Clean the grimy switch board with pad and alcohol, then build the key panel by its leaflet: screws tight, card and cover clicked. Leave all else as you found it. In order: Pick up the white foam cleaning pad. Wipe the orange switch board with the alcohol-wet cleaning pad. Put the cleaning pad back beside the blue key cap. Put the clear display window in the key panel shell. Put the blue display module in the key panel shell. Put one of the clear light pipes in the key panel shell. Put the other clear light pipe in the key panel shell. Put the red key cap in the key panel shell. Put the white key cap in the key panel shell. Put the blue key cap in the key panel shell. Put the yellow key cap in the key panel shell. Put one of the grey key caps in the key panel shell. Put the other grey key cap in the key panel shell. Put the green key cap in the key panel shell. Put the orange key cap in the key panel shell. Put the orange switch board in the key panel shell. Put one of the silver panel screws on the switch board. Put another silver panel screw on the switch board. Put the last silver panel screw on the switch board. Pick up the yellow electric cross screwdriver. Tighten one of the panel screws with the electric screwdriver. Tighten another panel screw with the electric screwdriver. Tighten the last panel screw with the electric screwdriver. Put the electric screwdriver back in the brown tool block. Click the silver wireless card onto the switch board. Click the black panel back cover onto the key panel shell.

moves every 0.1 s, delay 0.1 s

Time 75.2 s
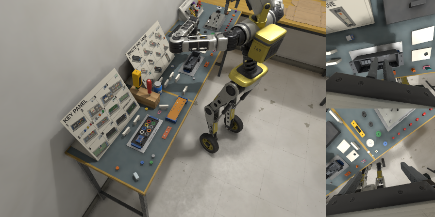C551 R633708654500600500577500563110e702666666 L556749590500600501578499562015e525691524

R521501538 L539506528505511502500
R522501541 L547507533506513502500
R520500537 L549507536507513503500e512509553
R514500526 L549507536508513503500e517505554
R509501515 L549507536508513503500
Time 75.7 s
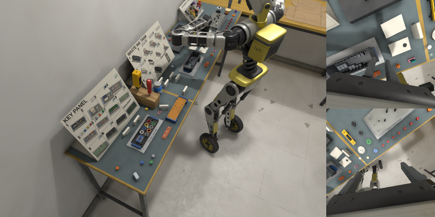C551 R644708674500600499577501563110e713671664 L582753608496599514591498542026e531696552

R504501507 L550506536507513502500
L550506535507513502500
L550507535507513503500
L549507535507513503500
L544506532507512502500e533503532
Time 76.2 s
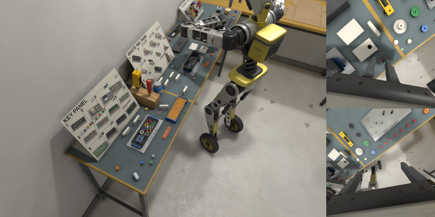C551 R645708676500600500577500563110e713671664 L607756626496597526598499521026e544700574

L536504526506510501500e528501524
L525503518504507501500e521501516
L515502511503504501500
L506501506
R500500500
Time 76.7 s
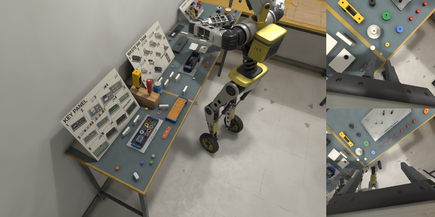C551 R645708676500600500577500563110e713671664 L622758636497594534600500507026e559701586

L500500500
hold
hold
L500503503500495500500
L499507507500489500500
L499514510500484500500
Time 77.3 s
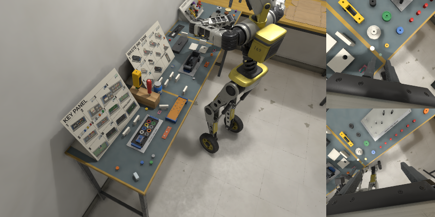C551 R645708676500600500577500563110e713671664 L622759638495594534599500515026e561702587

L499520511500482500500
L500526507500488500500
L500527502
L500522500
L500514500
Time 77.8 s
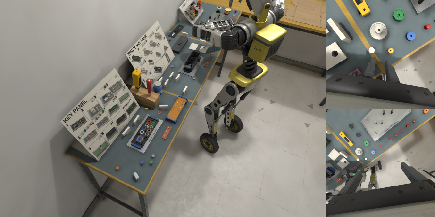C551 R645708676500600500577500563110e713671664 L622771641489594532595500532026e566709588

L500507500
L500502500500500500493
L500500500
hold
hold
